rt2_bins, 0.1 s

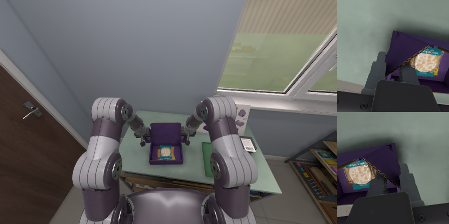R 492 -123 194, 24 9 -97, -1 -100 -9, 24. L 489 152 192, 24 -8 -97, 2 -100 9, 24. Base. Camera 26 -1 884, 73 -1 -69, -1 -100 0

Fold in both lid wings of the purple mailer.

0 126 133 128 131 129 102 190 126 123 128 125 129 154 191 128 128 128
